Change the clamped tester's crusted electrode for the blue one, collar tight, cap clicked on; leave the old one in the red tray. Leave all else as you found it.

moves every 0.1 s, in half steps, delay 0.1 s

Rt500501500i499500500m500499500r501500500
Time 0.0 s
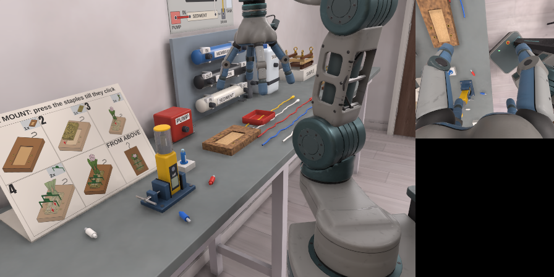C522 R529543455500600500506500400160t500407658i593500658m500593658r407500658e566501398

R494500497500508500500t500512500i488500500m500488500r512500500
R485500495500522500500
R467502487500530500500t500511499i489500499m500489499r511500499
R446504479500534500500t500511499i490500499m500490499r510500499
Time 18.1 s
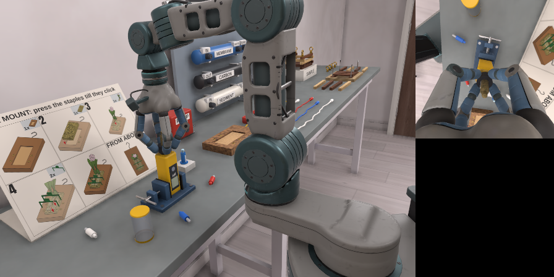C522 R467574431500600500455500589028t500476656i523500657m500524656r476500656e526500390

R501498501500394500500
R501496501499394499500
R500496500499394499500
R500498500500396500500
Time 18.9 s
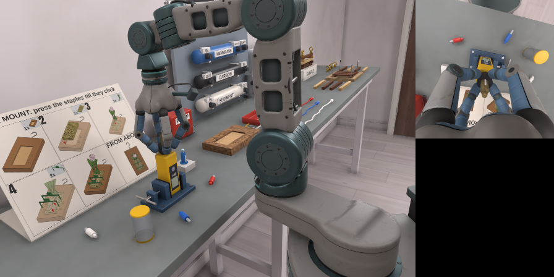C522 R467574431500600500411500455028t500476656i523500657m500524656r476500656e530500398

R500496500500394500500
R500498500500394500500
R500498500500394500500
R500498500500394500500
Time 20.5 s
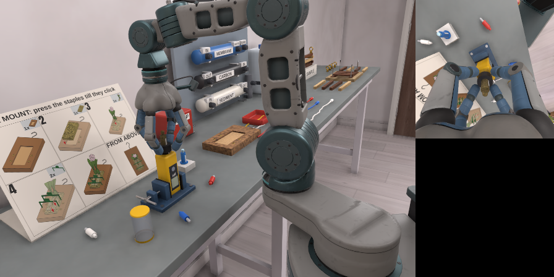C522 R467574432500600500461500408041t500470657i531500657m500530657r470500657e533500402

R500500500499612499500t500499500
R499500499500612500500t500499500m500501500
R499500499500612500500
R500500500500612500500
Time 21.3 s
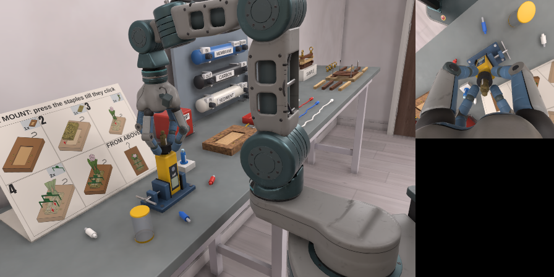C522 R467574432499600500412499548044t500469657i531500657m500531657r469500657e529500394

R501500499499612499500e491500487
R500500500501612499500
R500500500501612499500
R499500499500606500500
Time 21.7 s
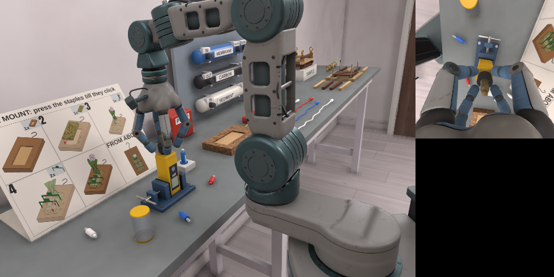C522 R467574432500600500476500597044t500469657i531500657m500531657r469500657e526500391

R500500500500568500500
R501500501500528500500
hold
hold
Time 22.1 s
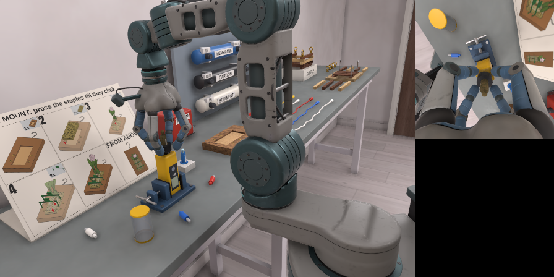C522 R467574432500600500518500598044t500469657i531500657m500531657r469500657e524500388

R500498500501504501500t500505500i496500500m500496500r504500500
R500500500500508500500
R500500500500502500500t500505500i496500500m500495500r504500500
R500500500500486500500t500505500i496500500m500496500r504500500
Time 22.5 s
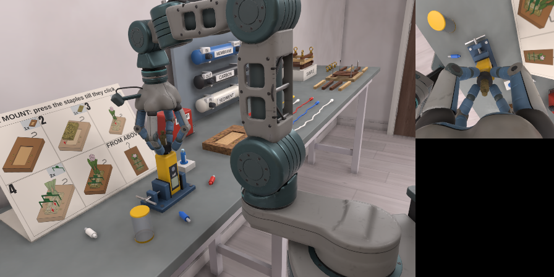C522 R467574432500600500522500598036t500473657i528500657m500528657r472500657e524500388

R500500500500450500500i496500500m500496500r504500500
R500500500500416500500t500501500i498500500m500499500r502500500
R500500500500398500500t500504497i494500497m500493497r506500497
R501500501500396500500t500509495i488500494m500487494r513500494
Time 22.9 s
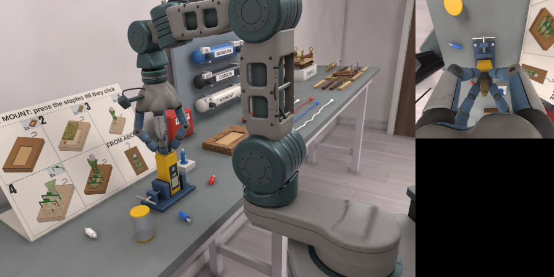C522 R467574431500600500478500598031t500475658i525500657m500526658r474500658e525500389

R501500501500396500500t500512495i484500492m500482492r517500492
R500498500500394500500
R500498500500394500500m500484492r515500493e515500525
R500498500500394500500
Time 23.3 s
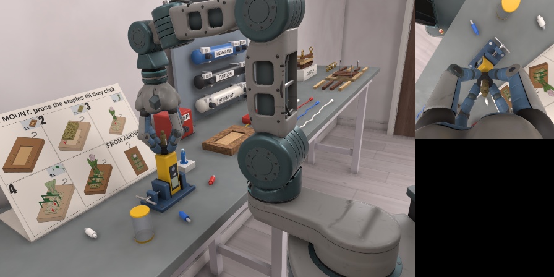C522 R467574431500600500421500562028t500477657i524500656m500524657r476500656e528500392

R500496500499394501500
R500496500499396501500
R500498500500396500500
R500498500500396500500
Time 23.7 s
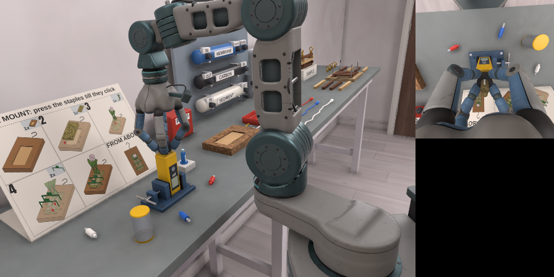C522 R467574431500600500401500489028t500477657i524500656m500524657r476500656e530500397

R500498500500394500500
R500498500500394500500
R500498500500396500500
R500498500500396500500
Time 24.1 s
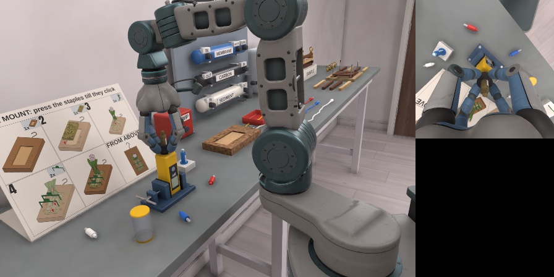C522 R467574432500600500437500422028t500477657i524500656m500524657r476500656e532500400

R500498500500394500500
R500498500499394501500
R500498500499396501500
R500498500500402500500t500508496i489500495m500488494r511500495
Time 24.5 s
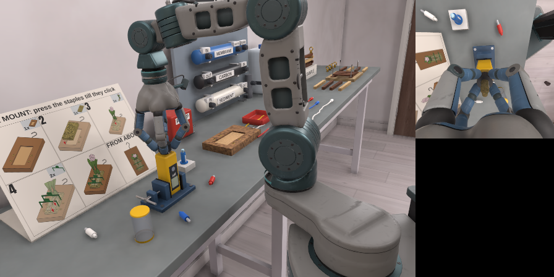C522 R467574432500600500510500401028t500477657i524500656m500524657r476500656e533501403

R500498500500434500500t500502499i496500498m500496498r504500498
R500498500500470500500t500499500i501500500m500501500r499500500
R500496500500494500500t500497500i503500500m500503500r497500500
R500496500500514500500t500495500i505500500m500504500r495500500
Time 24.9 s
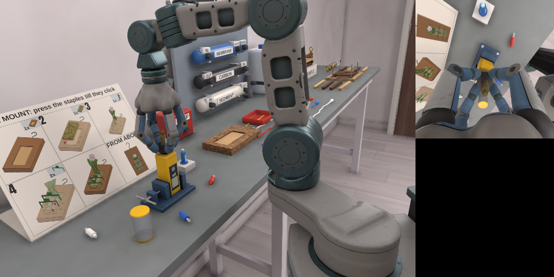C522 R467574432501600500557500418031t500475657i525500656m500526657r475500657e533501405

R500498500500552500500
R501500499500590500500t500497500i502500500r498500500
R500500500500608500500t500498500i502500500m500502500r498500500
R500500500500610500500t500498501i502500501m500502501r498500501
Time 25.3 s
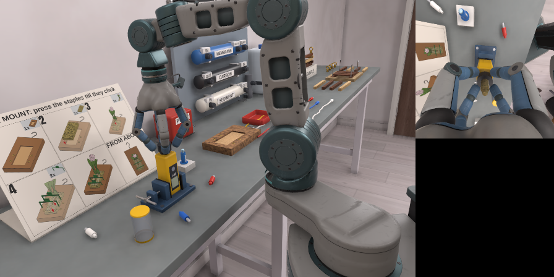C522 R467573432500600500514500401039t500471657i529500656m500529657r471500657e533501403

R500500500500610500500e498498491
R500500500500610500500
R500500500500610500500m500501500
R499500499500610500500
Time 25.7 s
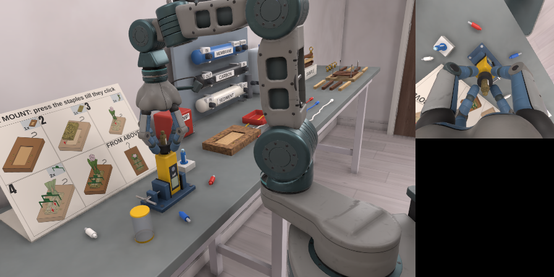C522 R467573432499600500438499422043t500469658i531500657m500531658r469500657e532500401

R499500499499610499500
R500500500499610499500
R500500500501610499500
R500500500501610499500
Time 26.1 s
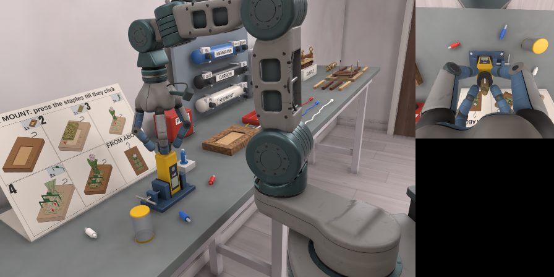C522 R467573432500600500400500492043t500469658i531500657m500531658r469500658e530500397

R500500500500610500500
R501500501500610500500
R500500500500610500500
R499500499500610500500e491500487
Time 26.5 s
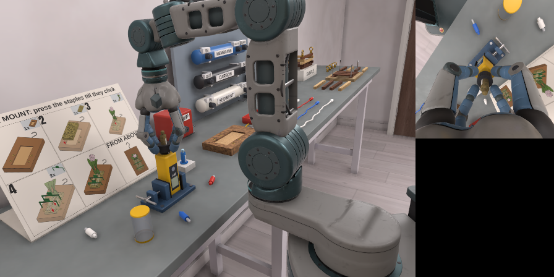C522 R467573432500600500426500567043t500469658i531500657m500531658r469500658e528500393

R500500500500610500500
R501500501500602500500
R501500499500568500500
R499500499500528500500
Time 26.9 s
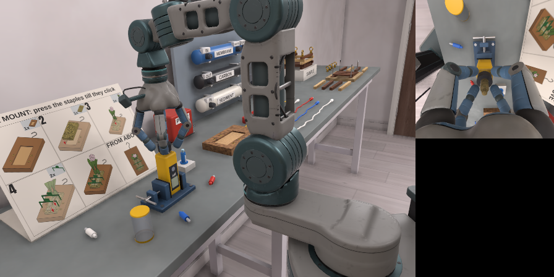C522 R467573432500600500493500600043t500469658i531500657m500531658r469500658e525500390

R500500500500506500500
hold
hold
R500500500500504500500t500506500i495500500m500495500r505500500
R500500500500508500500
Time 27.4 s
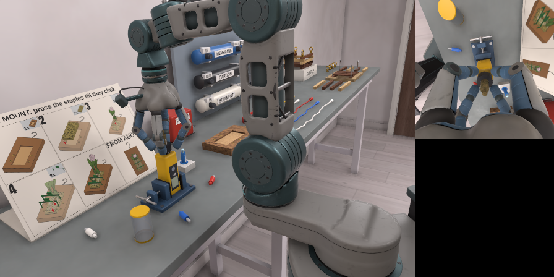C522 R467573431500600500499500600043t500469658i531500657m500531658r469500658e525500389

R500500500500502500500t500506500i495500500m500495500r505500500
R500500500500486500500t500504500i495500500m500495500r505500500
R500500500500448500500t500502499i498500499m500497499r503500499
R500500500500410500500t500506497i493500496m500492496r508500496
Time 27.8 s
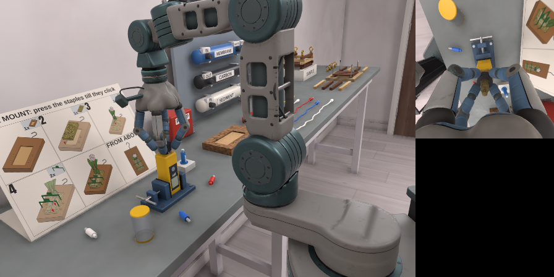C522 R467574431500600500493500600031t500476658i525500658m500526658r475500658e525500389

R500500500500392500500t500510495i487500493m500486493r514500493
R501498501500388500500t500511495i484500493m500483492r517500492
R500498500500388500500t500511495
R499498501500388500500
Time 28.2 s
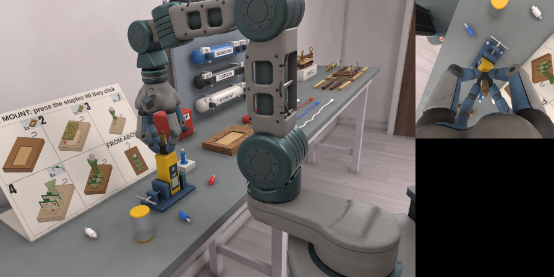C522 R467574431500600500425500566028t500477657i524500656m500524656r477500656e527500392

R499496501499388501500r515500493
R500496500499388501500m500485493
R500498500500388500500
R500498500501388501500
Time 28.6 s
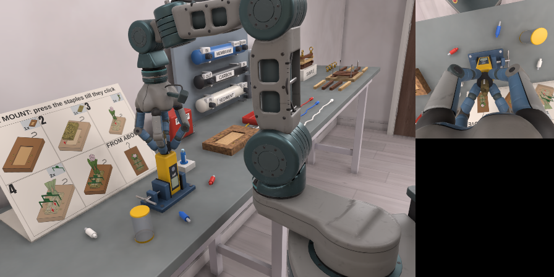C522 R467574431500600499400500499028t500477657i523500656m500524656r477500656e530500396

R500496500500388500500
R500496500500390500500
R500498500500390500500
R500498500499388501500
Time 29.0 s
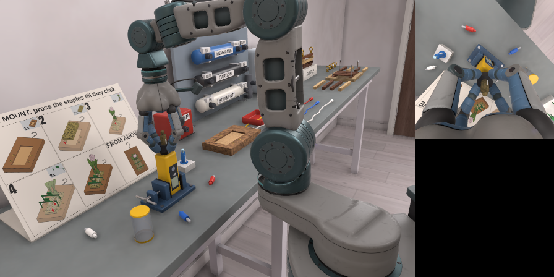C522 R467574432500600500441500420028t500477657i523500656m500524657r477500656e531500400

R500498500500388500500
R500498500500388500500
R500498500500388500500
R500498500499396501500t500508497i489500495m500488495r512500495
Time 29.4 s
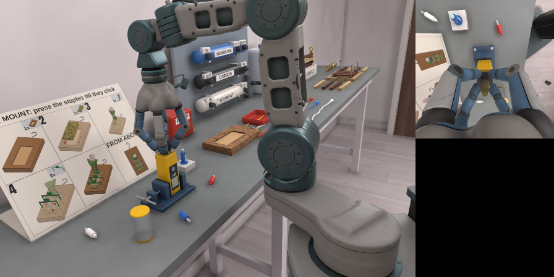C522 R467574432500600500509500400028t500477657i523500656m500524657r477500656e533500403

R500498500499430501500t500503499i496500498m500496498r504500498
R500498500500468500500t500499500i501500500m500501500r499500500
R500498500501494501500t500497500i503500500m500503500r497500500
R501496499501514501500t500495500i505500500m500504500r495500500
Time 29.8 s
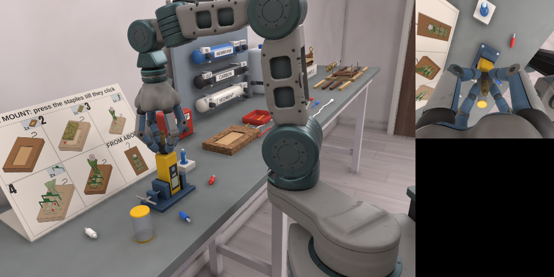C522 R467573432501600499558499419030t500476657i524500657m500525657r475500657e533501405

R501498499500552500500t500493500i506500500m500506500r494500500e501500501
R500500500499588499500t500495500m500504500
R499500501500606500500
R499500499500610500500
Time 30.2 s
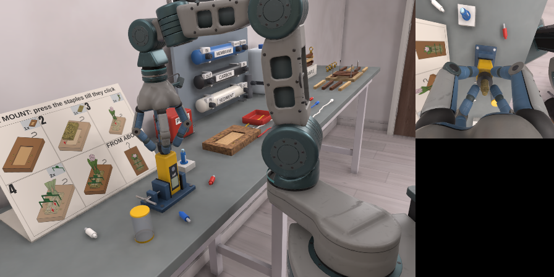C522 R467573432500600500517500401043t500469657i531500657m500531657r469500657e534500404

R501500499500610500500i500500501
R501500501500608500500
R500500500499608499500
R499500499499610499500
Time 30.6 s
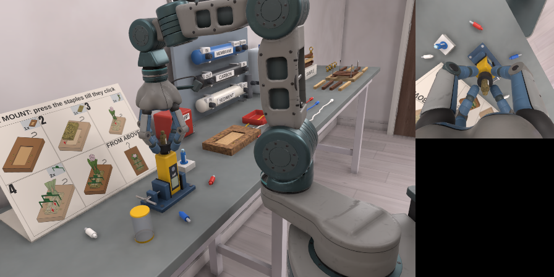C522 R467573432499600500449500414043t500469657i531500657m500531657r469500657e533500401

R500500500501610499500
R500500500501608499500
R500500500500608500500
R500500500500610500500
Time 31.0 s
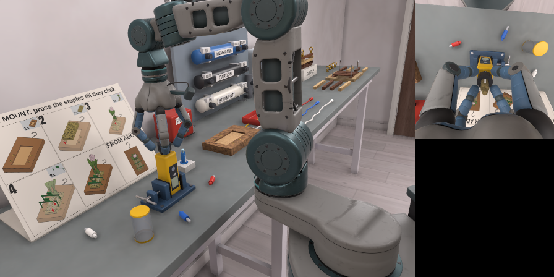C522 R467573432500600500403500478043t500469657i531500658m500531657r469500657e530500397

R500500500500610500500
R499500499500608500500
R500500500500608500500e492500488
R500500500500608500500
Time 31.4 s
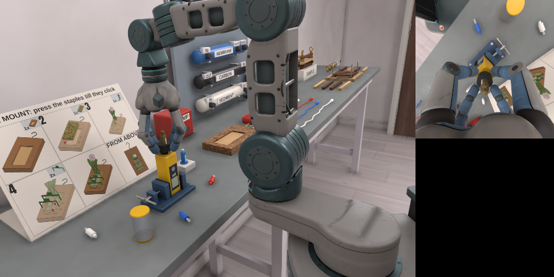C522 R467573432500600500417500555043t500469657i531500658m500531657r469500657e528500393

R500500500500608500500
R499500499500602500500
R500500500500566500500
R501500501500528500500
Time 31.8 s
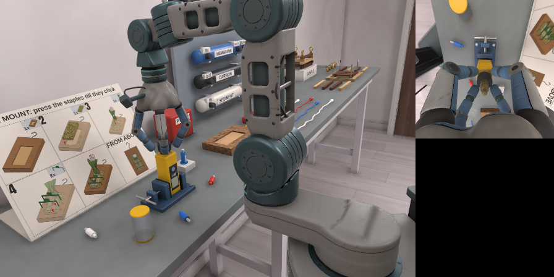C522 R467573431500600500487500599043t500469657i531500658m500531657r469500657e526500390

hold
hold
R499500499500504500500t500504501i494500500m500496501r505500501
R500500500500506500500r509500501
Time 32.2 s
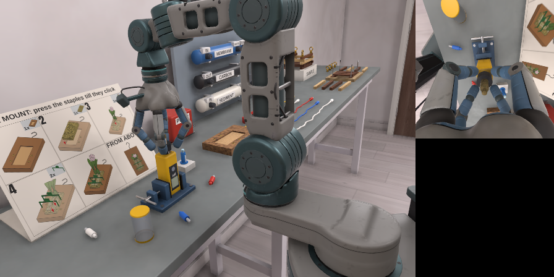C522 R467573432500600500493500600043t500469657i531500658m500531657r469500657e525500389

R500500500500500500500t500504500i494500499m500496500r504500500
R501500499500488500500t500506500i495500500m500494500r505500500
R500500500500450500500t500503499i497500499m500496499r504500499
R500500500500412500500t500505497i491500496m500492496r509500496
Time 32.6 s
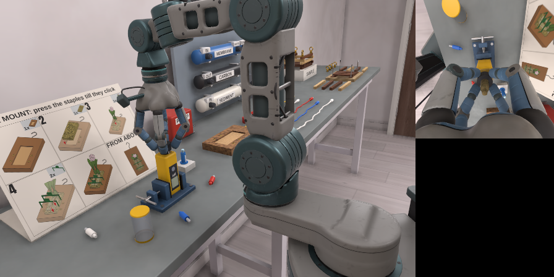C522 R467573432500600500492500600033t500474658i525500658m500526658r474500658e525500389

R500498500500394500500t500507496i487500494m500488494r514500494
R500498500500392500500t500508496i485500493m500486494r515500493
R500498500500390500500t500509496i484500492m500485493r517500492
R500498500500390500500i483500492
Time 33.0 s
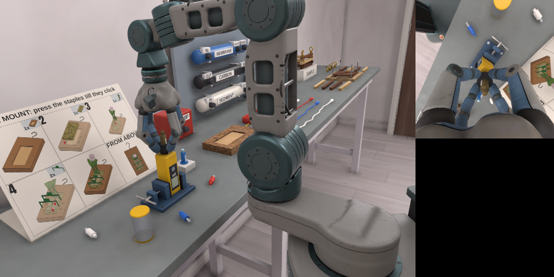C522 R467573431500600500422500563028t500476656i523500657m500524657r476500657e527500392

R500496500500390500500
R500496500499392501500
R500496500499392501500
R500496500500390500500
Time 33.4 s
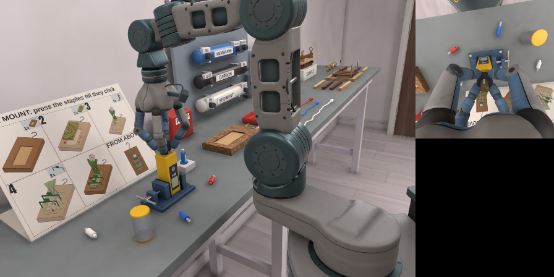C522 R467573431500600500401500487028t500476656i523500657m500524656r477500657e530500396

R500498500500390500500
R500500500500392500500
R500500500500392500500
R500500500500390500500
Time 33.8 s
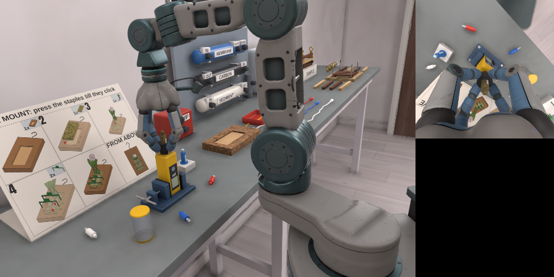C522 R467573432500600500433500425028t500476656i523500657m500524656r477500657e531500400

R500500500500390500500
R500500500500392500500
R500498500499392501500
R501500499499398501500
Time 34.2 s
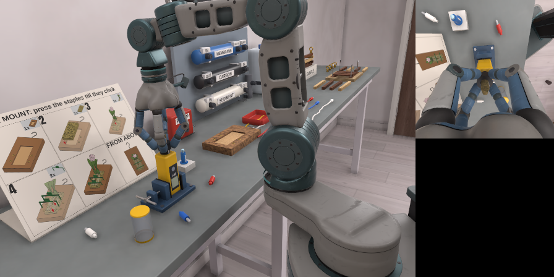C522 R467573431500600500518500402028t500476656i523500657m500524656r477500657e533500403

R503498500500436500500
R500496500501476501500
R500494500
R500492500t500505499i489500495m500491496r512500495
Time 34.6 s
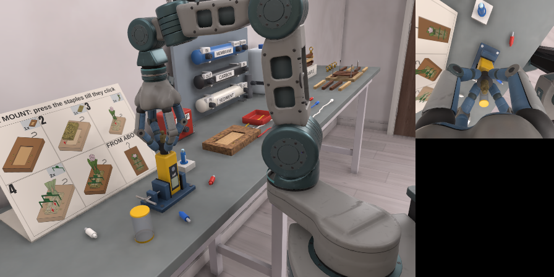C522 R467572431500600500555500416028t500476656i523500657m500524656r477500657e534500404

hold
Rt500505498
R500500500
hold
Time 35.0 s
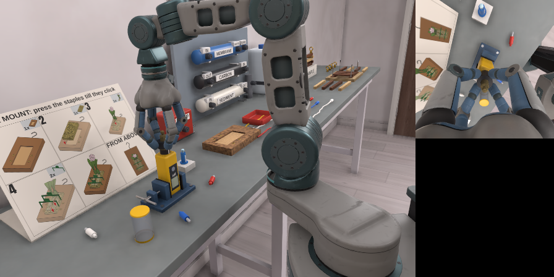C522 R467572431500600500554500416029t500476657i524500657m500524656r476500657e534500404

R500498500
R500492500
R500482500
R500470500
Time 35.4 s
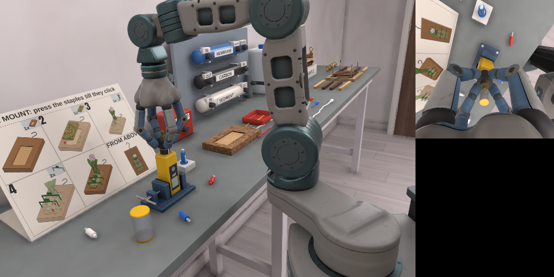C522 R467570432500600500554500416029t500476656i523500657m500524656r476500657e534500404

R500458500500502500500
R501448501499516499500e498502504
R506444503499528499500i487499494m500490496r513499494
R518462516501534499500t500507497i486499493m500488494r515499492
